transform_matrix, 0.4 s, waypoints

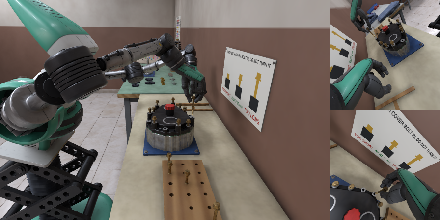R 618 -62 187, 5 -1 -100, 100 0 5, 7, tips 15 36 125, 24 57 125, 7 58 126, -10 40 66, -22 39 59. L 646 226 119, -1 2 -100, 0 100 2, 30, tips 15 -24 124, 24 -69 125, 6 -69 125, -10 -40 66, -21 -39 60. Base. Camera 485 -762 429, 4 92 -38, 100 -4 1
right matrix: 0.005 0.999 0.047 0.618 1.000 -0.004 -0.007 -0.062 -0.007 0.047 -0.999 0.187; gripper: 0.007; thumb: 0.015 0.036 0.125; index: 0.024 0.057 0.125; middle: 0.007 0.058 0.126; ring: -0.010 0.040 0.066; little: -0.022 0.039 0.059
left matrix: -1.000 0.003 -0.008 0.646 0.003 1.000 0.017 0.226 0.008 0.017 -1.000 0.119; gripper: 0.030; thumb: 0.015 -0.024 0.124; index: 0.024 -0.069 0.125; middle: 0.006 -0.069 0.125; ring: -0.010 -0.040 0.066; little: -0.021 -0.039 0.060
base: 0.000 0.000 0.000

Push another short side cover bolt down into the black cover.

right matrix: 0.005 0.999 0.048 0.618 1.000 -0.005 -0.007 -0.062 -0.007 0.048 -0.999 0.153; thumb: 0.015 0.036 0.124; middle: 0.007 0.058 0.125; ring: -0.010 0.039 0.066; little: -0.021 0.039 0.060
left matrix: -1.000 0.003 -0.008 0.647 0.003 1.000 0.018 0.226 0.008 0.018 -1.000 0.119; thumb: 0.015 -0.025 0.124; ring: -0.010 -0.041 0.066; little: -0.021 -0.039 0.059
